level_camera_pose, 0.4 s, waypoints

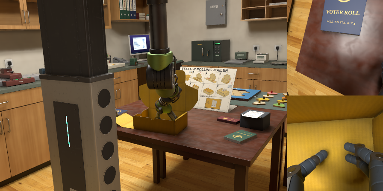R 111 481 1426, 18 94 29, 87 -2 -49, 32, tips 0 -23 145, 12 25 146, -12 26 143. L -261 440 1619, -11 90 41, 87 29 -40, 126, tips 0 94 134, 12 -103 129, -12 -102 129. Base. Camera 501, -1 21 98, 100 4 0
R528620606518594529587498451032t500500500i500500500m500500500 L435610655489590541587529460126t500500500i500500500m500500500 B500500500

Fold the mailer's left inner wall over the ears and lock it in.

R527623606516594530587500451035t500499500m500501504 L439606653488591539587529459126t500519482 B500499500
